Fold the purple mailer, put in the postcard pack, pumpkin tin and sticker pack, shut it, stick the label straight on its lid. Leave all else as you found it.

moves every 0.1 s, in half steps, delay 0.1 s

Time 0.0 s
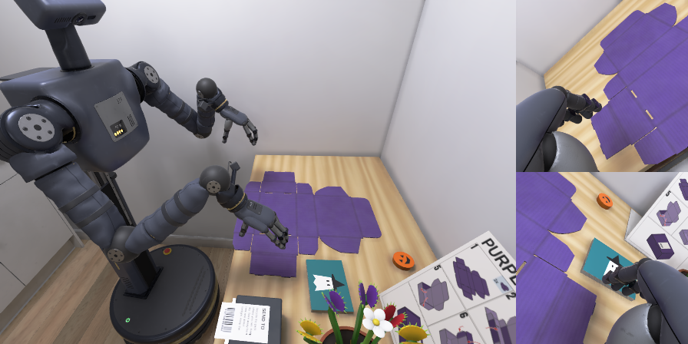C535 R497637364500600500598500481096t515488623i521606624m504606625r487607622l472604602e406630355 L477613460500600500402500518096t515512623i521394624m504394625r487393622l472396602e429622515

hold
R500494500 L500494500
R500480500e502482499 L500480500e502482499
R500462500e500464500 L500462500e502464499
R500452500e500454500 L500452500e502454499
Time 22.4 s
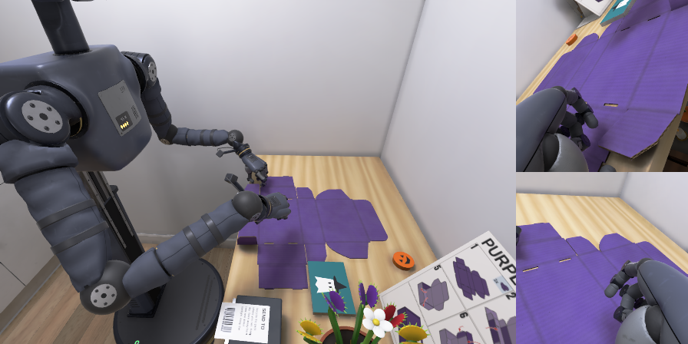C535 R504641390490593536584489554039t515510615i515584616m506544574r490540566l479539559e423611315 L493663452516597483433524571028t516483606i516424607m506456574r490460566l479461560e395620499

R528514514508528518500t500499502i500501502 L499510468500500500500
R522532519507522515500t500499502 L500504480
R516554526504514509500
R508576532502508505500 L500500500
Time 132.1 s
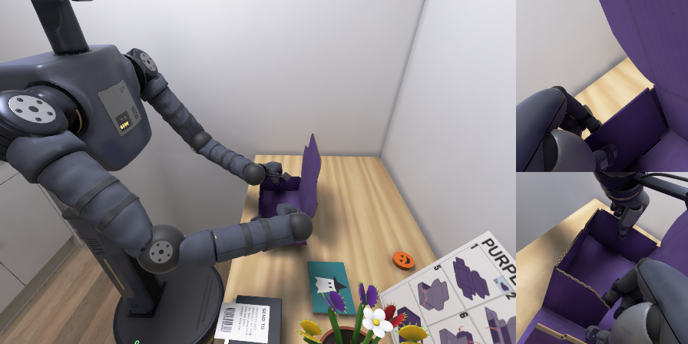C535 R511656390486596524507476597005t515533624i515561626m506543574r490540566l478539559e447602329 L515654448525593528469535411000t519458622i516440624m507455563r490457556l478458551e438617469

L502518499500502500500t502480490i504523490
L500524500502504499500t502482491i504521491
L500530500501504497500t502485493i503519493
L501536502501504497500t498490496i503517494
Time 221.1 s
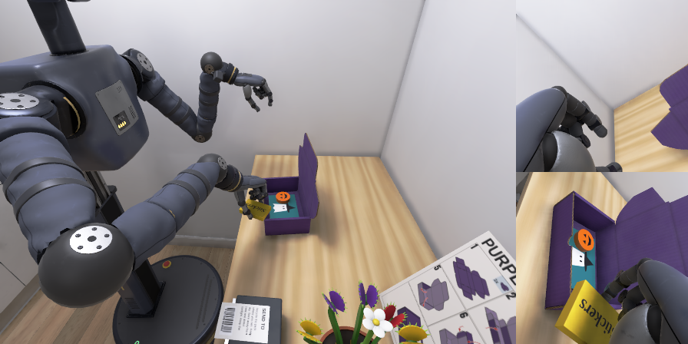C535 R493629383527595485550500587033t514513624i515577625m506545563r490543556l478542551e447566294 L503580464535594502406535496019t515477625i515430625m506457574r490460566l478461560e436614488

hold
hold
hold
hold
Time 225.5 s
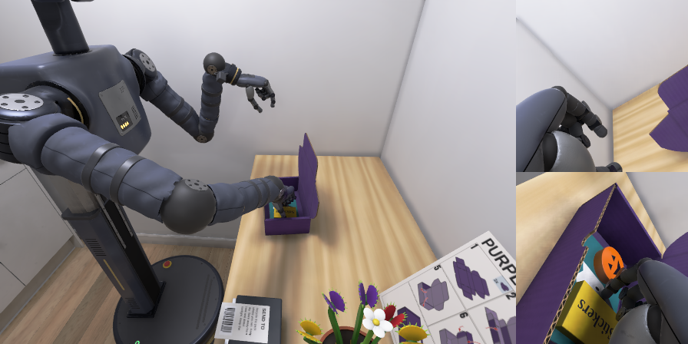C535 R518659410531595498507500600044t515507624i515586625m506545569r490542560l478541554e466574328 L504580464535594502406535496019t515477625i515430625m506457574r490460566l478461560e437614487

Rr500500502
Rm500500502r500500502l501499503
Rm500500501r500500502
Rr500500502
Rl500500501
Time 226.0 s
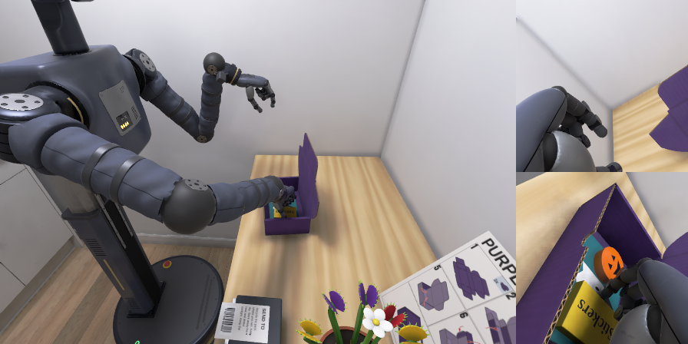C535 R518659410531595498507500600043t515507624i515586625m506544574r490541565l479539559e466574328 L504580464535594502406535496019t515477625i515430625m506457574r490460566l478461560e437614487

hold
hold
Rr500499501
L499498498
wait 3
R498468501 L509544500490502511500t500499500i500501500
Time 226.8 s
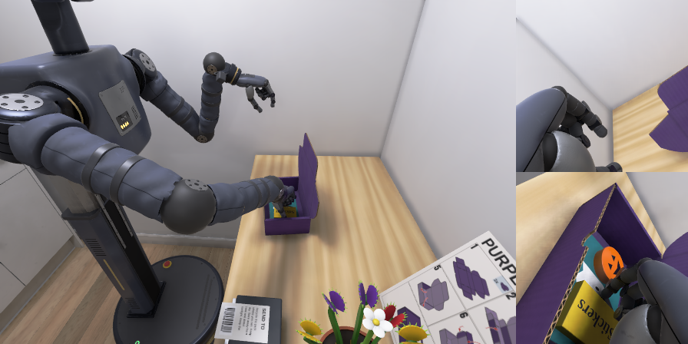C535 R518659410531595498507500600043t515507624i515586625m506544574r490540566l478539560e466574328 L504580464535594502406535496019t515477625i515430625m506457574r490460566l478461560e437614487

R498434501 L521590502479504522500
R502410499 L524612500473506527500
R499404498e505444472 L526608499473506527500
R499414487502508504500e502444471 L538586496476506524500
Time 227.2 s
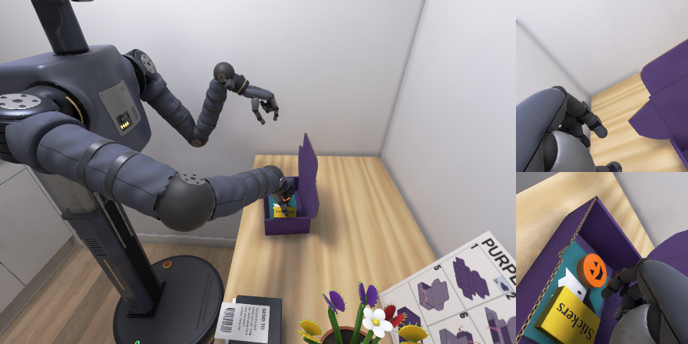C535 R517647410531595498507500600043t515507624i515586625m506544574r490540566l478539560e467567324 L507595463522597489402521495017t515476625i515431625m506457574r490460566l478461560e429618485

R497434477506518508500 L555556491477504523500
R496454467509526511500 L577516481480504520500e566470497
R495466460512532512500 L594490476484504518500e590450506
R495470460512534512500 L604488473488502512500e590446495
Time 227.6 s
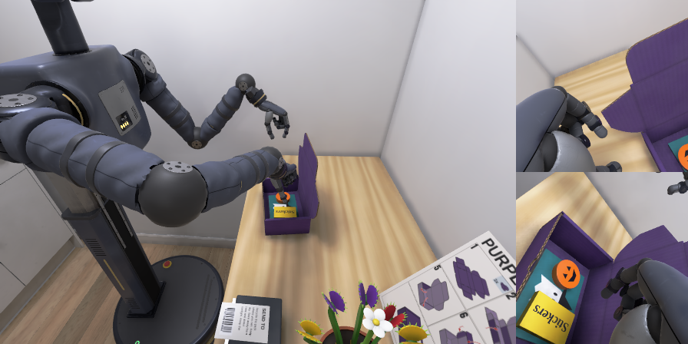C535 R517632406526596498518497598043t515507624i515586625m506544574r490540566l478539560e466559317 L518608460504596472400503497017t515476625i515431625m506457574r490460566l478461560e434617482

R493472459512534512500 L599496476492500508500
R493472459512534512500 L561500484
R494470457513534514500 L522498495
R492470458513534514500
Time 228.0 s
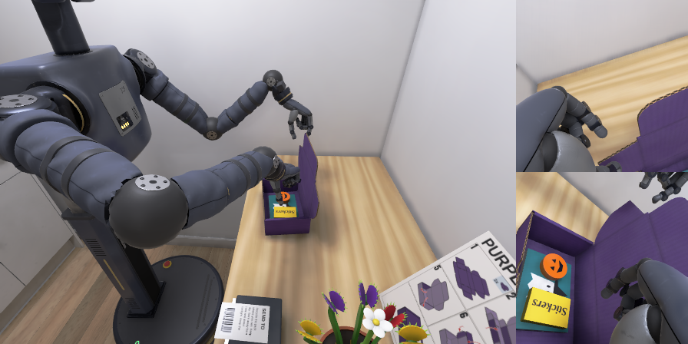C535 R515626397518598502543491590043t515507624i515586625m506544574r490540566l478539560e461557307 L536607456496594466400495498017t515476625i515431625m506457574r490460566l478461560e449607481

R493470459510534513500
R493472459510534513500
R495472459512534512500
R495472459512534512500
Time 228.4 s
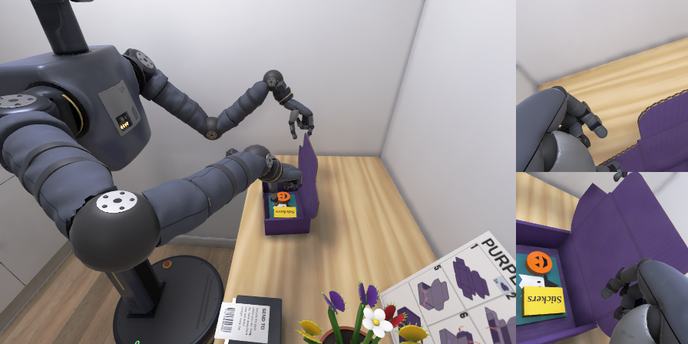C535 R514620388509599507565489575043t515507624i515586625m506544574r490540566l478539560e454557299 L536607456497594466400496498017t515476625i515431625m506457574r490460566l478461560e449607480

R495472459512534512500
R495472459512534512500
R496472462511534515500e476486476
R509476476511534515500e491488491
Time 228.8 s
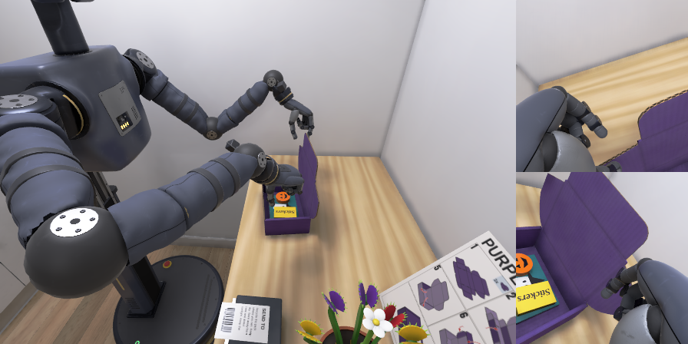C535 R512614380503599515583489555043t515507624i515586625m506544574r490540566l478539560e448556292 L536607456497594466400496497017t515476625i515431625m506457574r490460566l478461560e449607480

R526478490512534512500e507494506
R538482503512534512500
R546482510510534513500
R548482514512534512500
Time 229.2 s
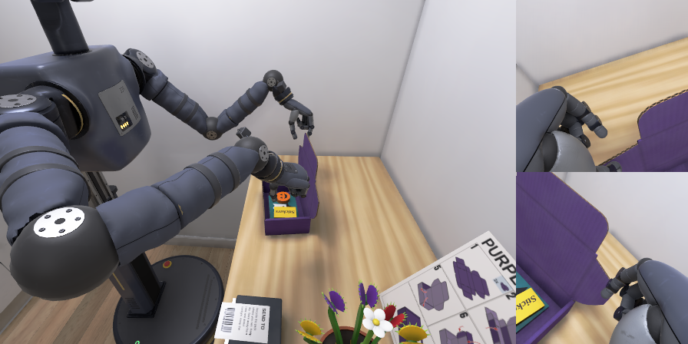C535 R517609377498597523595494532043t515507624i515586625m506544574r490540566l478539560e448555292 L536607456497594466400496497017t515476625i515431625m506457574r490460566l478461560e449607480

R548482514511532510500 L500498500
R542486512509528509500t501505500i501495500m500500499r500500499l500501499
R535488511508524508500t500503500i500497500m500500501r500501500l500501500
R526496508504514505500t500506500i500495500m500500499
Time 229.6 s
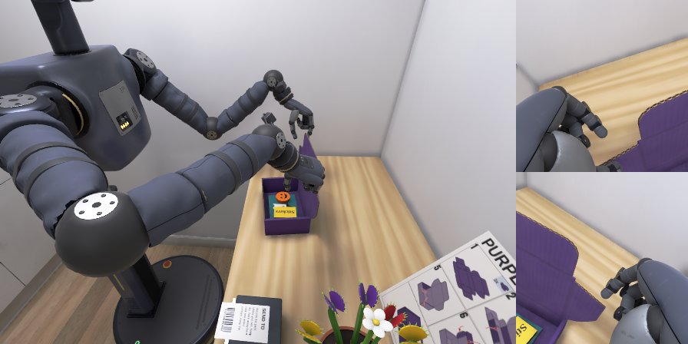C535 R526605380496595532600501509041t515508624i515585625m506544574r490540566l478539559e454555298 L536607456497594466400496497017t515476625i515431625m506457574r490460566l478461560e449607480

R518500507503506501500t501513499i501487499m500500497r500500497l501500498
R515502504t500501500i500498500m500499500r500499500l501500500
R512502503500500500500t501509499i501491499m500500499r500500499l501500499
R512502503t500498500i500503500m500500502r500500502l500500501
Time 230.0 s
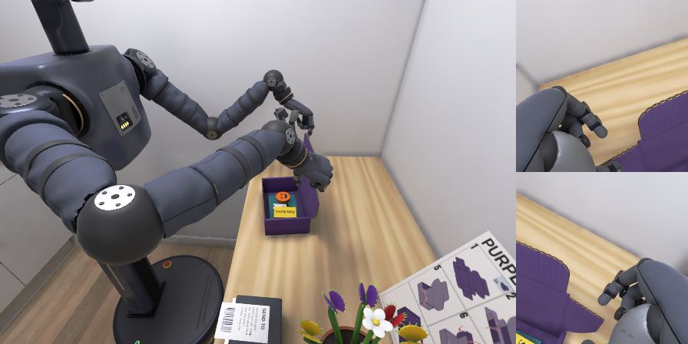C535 R531605382496594534600503502027t515518624i516575625m506543572r490540564l479539558e457556302 L536607456497594466400496497017t515476625i515431625m506457574r490460566l478461560e449607480

R512502503t500502500i500499500l500500501
R512502503t500501500i500498500m500500501r500500501
R512504503t500508499i500491499m500500498r500500498l500500499
R513504505t500501500i500499500m500500501r500501500l500499500
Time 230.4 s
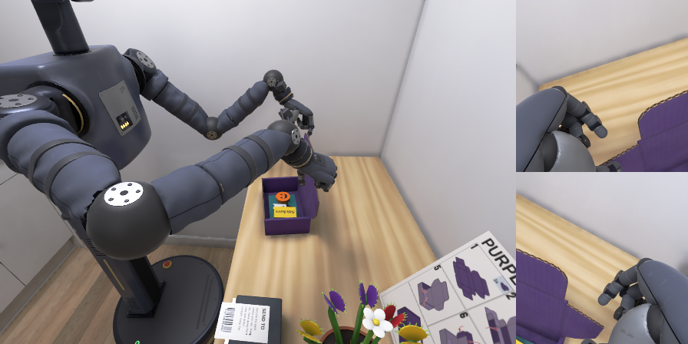C535 R534605382496594534600504502026t515519624i516574625m506543574r490540566l479539559e458556304 L536607456497594466400496497017t515476625i515431625m506457574r490460566l478461560e449607480

R513502505t500509499i500492499m500500499r500500499l500500499
R512502503t499500501i499499501m500500501r500500501l500500501e509494511
R511502504t500505500i500495500
Rt501515497i502485496m500500498r500500498l500500498
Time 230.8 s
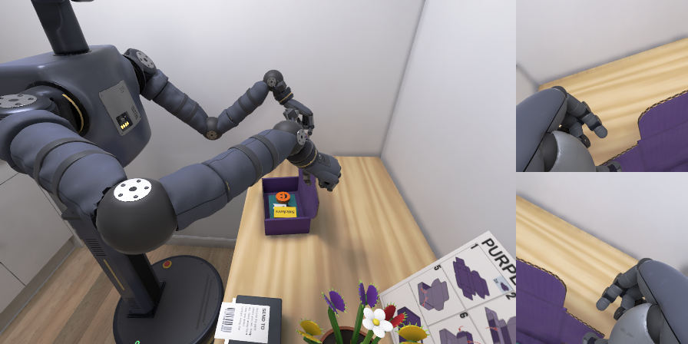C535 R537606383496594534600504502015t515526624i516567625m506543573r490540565l479539559e460556306 L536607456497594466400496497017t515476625i515431625m506457574r490460566l478461560e449607480

R503500501t500499500i500502500m500500501r500500501l501500500
Ri499506501r500500501
hold
Rl500500501
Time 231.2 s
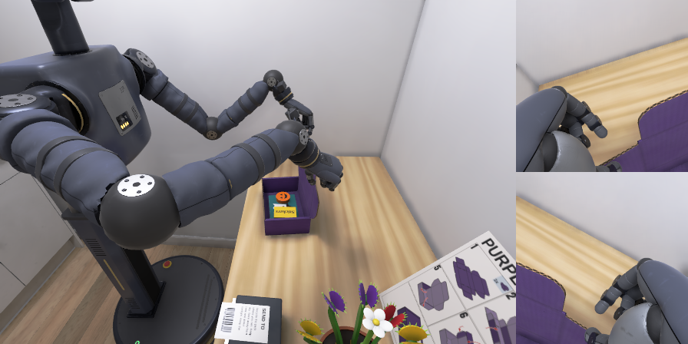C535 R538606384496594534600504502012t515528624i516566625m506543574r490540566l479539559e460556306 L536607456497594466400496497017t515476625i515431625m506457574r490460566l478461560e449607480

Lt500504501i500494501m500500504r500500501
Lt500515502i500482502m499498519r500502511l501501504
Lt500526501i503473501m497478542r498488541l501500525
Lt500528498i503472497m496445544r497454553l497476545
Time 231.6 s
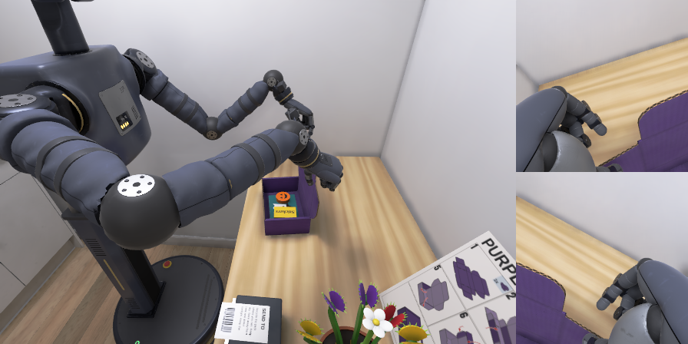C535 R538606384496594534600503502017t515524624i515569625m506543574r490540566l479539560e460556306 L536607456497594466400496497026t515481626i515423627m506457581r490461569l479461561e449607480

Lt500522496i505482496m499447528r497436540l492441539
Lm501465508r499447513l492438516
Lm501483500l496463497
Lm500491500r501491498l500485493
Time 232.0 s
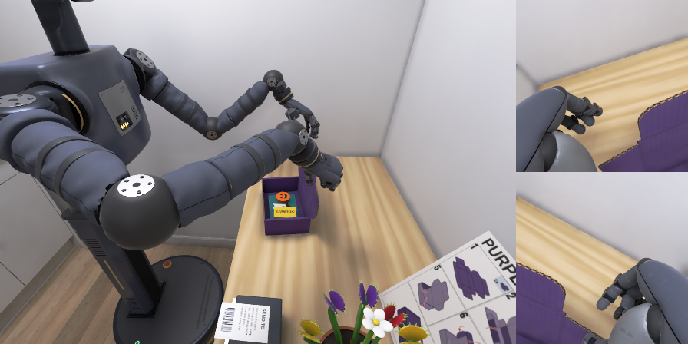C535 R538606384496594534600503502017t515524624i515569625m506543574r490540566l479539560e460556306 L536607456497594466400496497095t515510623i520399626m504403625r487403624l472410609e449607480

hold
Lr500498500
hold
Rt500497501i500505501m500500503
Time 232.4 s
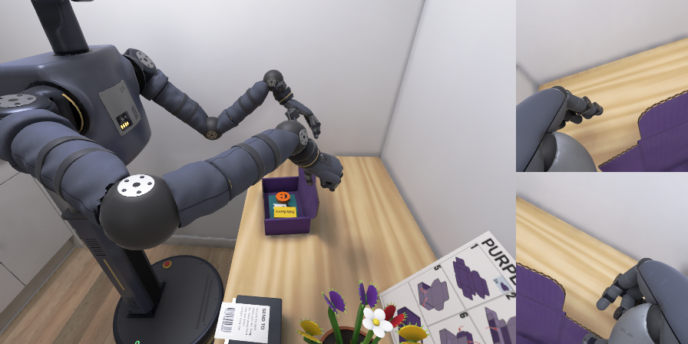C535 R538606384496594534600503502017t515524624i515569625m506543574r490540566l479539560e460556306 L536607456497594466400496497096t515512623i520399626m504394625r488393622l473398604e449607480

Rt500487502i500517502m499502517r500497509l500500502
Rt500474501i501524501m498521540r499505534l501499522
Rt500470498i504528498m496554545r497543554l498520545
Rt500477497i502520497m498553530r499562543l491554542
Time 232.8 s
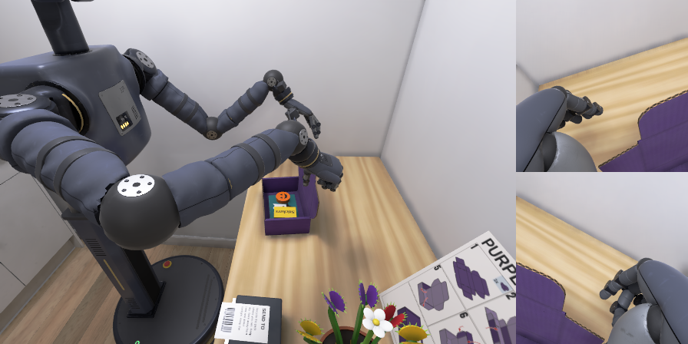C535 R538606384496594534600503502051t515505626i516589627m505553606r488539591l480536574e460556306 L536607456497594466400496497096t515512623i520399626m504394625r487393622l473398603e449607480

Ri504511498m500536509r498554518l492559520
Ri503504499m501517500r498530500l495543497
Rm501510500r499513498l501516494
Rm500506500l501506497
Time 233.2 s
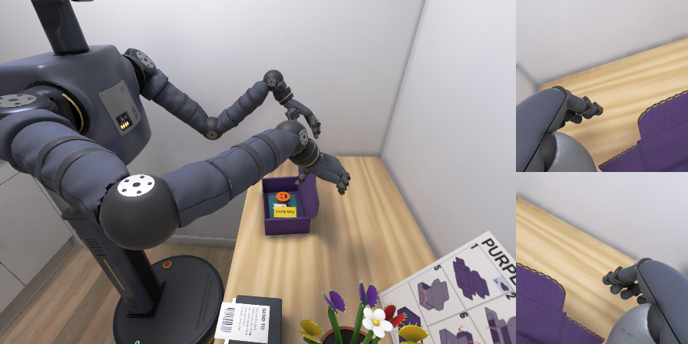C535 R538606384496594534600503502096t515488623i520605625m504603625r488603622l471599605e460556306 L536607456497594466400496497096t515512623i520399626m504394625r487393622l472397603e449607480

Rl501502499
hold
hold
Rl500501500
hold
Rl500502499
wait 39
Re499520503
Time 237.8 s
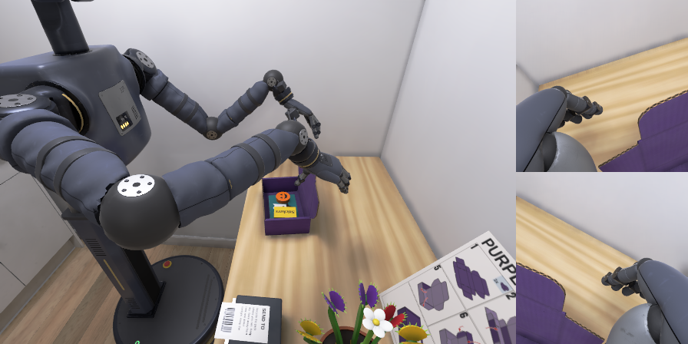C535 R538606384496594534600503502096t515488623i521604625m504606625r487607621l472604602e460556306 L536607456497594466400496497096t515512623i520398625m504394625r487393622l472397603e449607480

Re492544501
Re492556508
Re491556510
Re491558515
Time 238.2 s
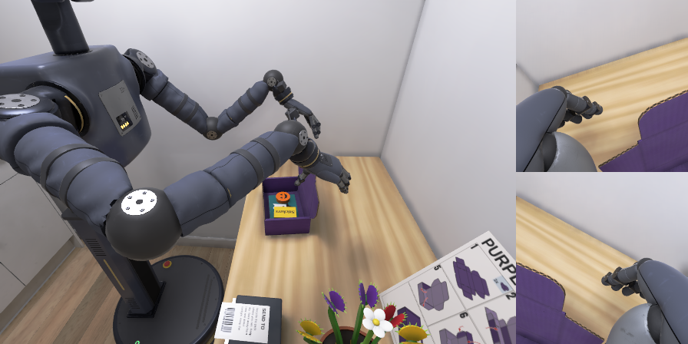C535 R538606383496594534600504502096t515488623i521604625m504606625r487607621l472604602e459563307 L536607456497594466400496497096t515512623i521398625m504394625r487393622l472397603e449607480

Re490556517
Re492554521
Re492554526
Re491554528
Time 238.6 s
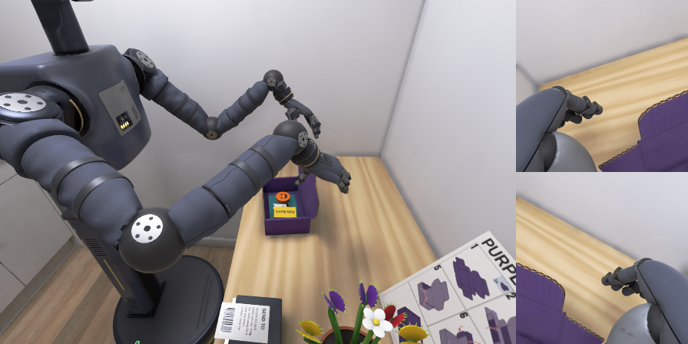C535 R538606384496594534600503502096t515488623i521604625m504606625r487607621l472604602e458575311 L536607456497594466400496497096t515512623i521398625m504394625r487393622l472397603e449607480

Re492548530
hold
hold
hold
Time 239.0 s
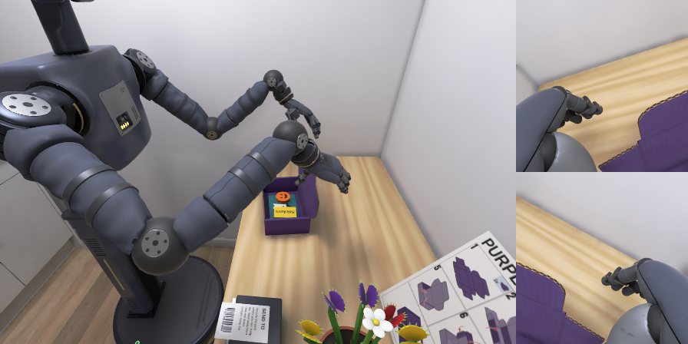C535 R538606384496594534600504502096t515488623i521604625m504606625r487607621l472604602e456584316 L536607456497594466400496497096t515512623i521398625m504394625r487393622l472397603e449607480

hold
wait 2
Rt500507501i500493500m500492500r500492500l500495503 Lt500487502i500505500m500507500r500508500l500506503
Rt500511501i500489500m500488500r500488500l500491505 Lt500483502i500510500m500512500r500512500l500510505
Rt500513501i500488500m500488500r500488500l500491504 Lt500485501m500512500r500511500l500510505
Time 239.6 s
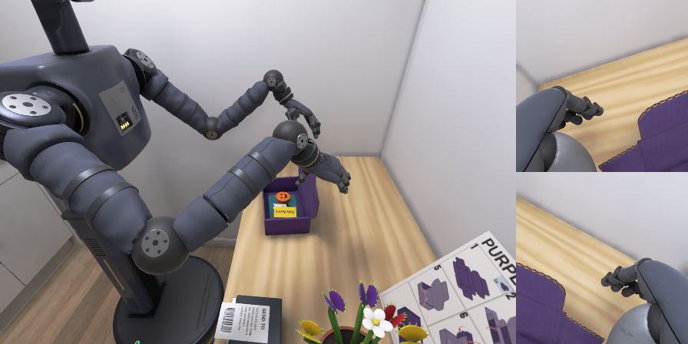C535 R538606384496594534600503502093t515492624i521599626m504602625r487602622l472602604e456584316 L536607456497594466400496497091t515506624i520402627m504398625r487398622l473401605e449607480

Rt500512500i500489500m500488500r500488500l500490504 Lt500489500i501505498m500512500r500511500l500512503
Rt500512500i500487500m500488500r500488500l500492503 Lt500489500i501507499m500512500r500512500l500511502
Rt500512500i500488500m500488500r500488500l500487502 Lt500487500i500511500m500512500r500512500l500512500
Rt500512500i500488500m500488500r500488500l500486501 Lt500489500i500512500m500512500r500512500l500511500
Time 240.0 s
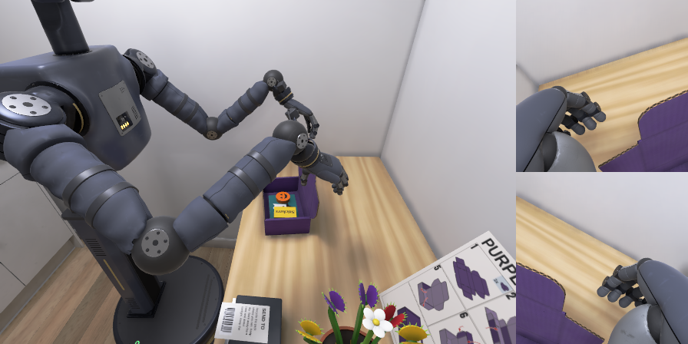C535 R538606384496594534600503502062t515508624i521583625m504586625r487586622l472589609e456584316 L536607456497594466400496497061t515489625i521413625m504414625r487414622l473417610e449607480

Rt500511500i500489500m500488500r500488500l500489500 Lt500491500i500512500m500512500r500512500l500510500
Rt500510500i500495500m500489500r500490500l500491499 Lt500493500i500512500m500511500r500511500l500505500
Rt500507500i500496500m500495500r500495500l500496500 Lt500495499i500503500m500501500r500505500l500501500
Rt500503500m500497500r500497500l500497500 Lt500500499i500502500m500502500r500502500l500501500
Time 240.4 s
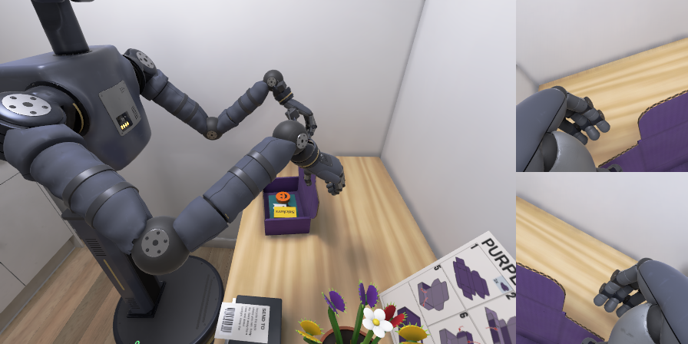C535 R538606384496594534600503502036t515521624i521572625m504571625r487572622l472574609e456584316 L536607456497594466400496497035t515478625i521428625m504429625r487428622l472427609e449607480

Rt501500500i500499500 Lt500496499i500503499m500502499r500502500
Rt501506499i500496499m500497499 Lt501486497i500510498m500506498
Rt500502500i500499500m500499500 Lt500499500i500501500m500501500
Lt501493499i500504500m500503500
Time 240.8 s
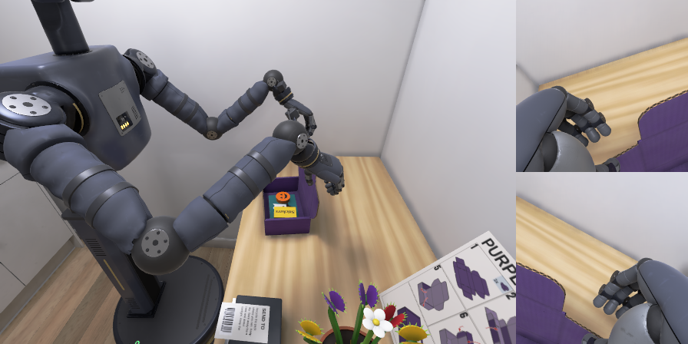C535 R538606384496594534600503502028t516525624i521568625m504569625r487570622l472572609e456584316 L536607456497594466400496497022t515469623i521434624m504431624r488430622l472428609e449607480

Lt499507502i500497501m500499501
R499510503r500499500l500499500 L498510496t500503501i500499500r500501500l500501500
R500530509i500499500 L498528490t500505501m500499500
R499544513t500502500m500499500r500497500l500497500 L498540486t500499500i500501500r500502500l500503500
